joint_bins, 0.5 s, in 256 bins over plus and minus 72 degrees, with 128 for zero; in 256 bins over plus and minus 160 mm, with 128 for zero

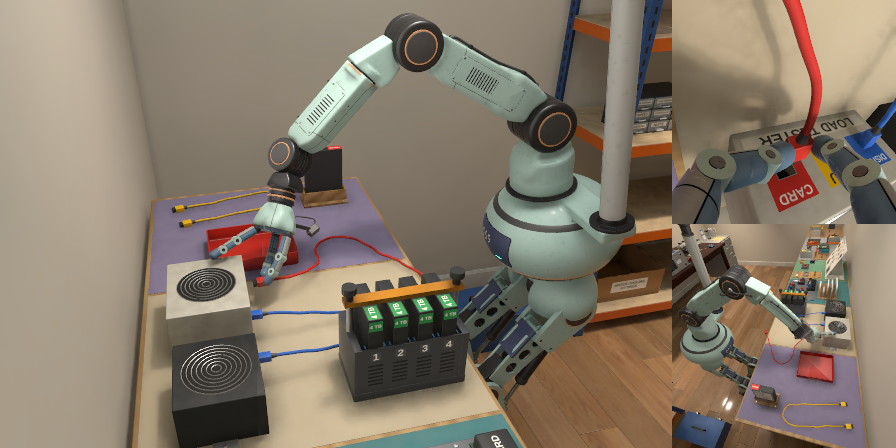R joints -1 43 84 59 36 -118, 635 138 57, 33 51 -79, 21 78 59, 78, tips 0 0 143, 13 25 154, -98 56 127. Torso joints 239. Base. Camera 693 1175 757, -17 -85 -49, -98 21 -2

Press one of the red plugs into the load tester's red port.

128 130 123 124 130 132 114 128 128 128 128 128 128 128 128 128 128 128 128 128
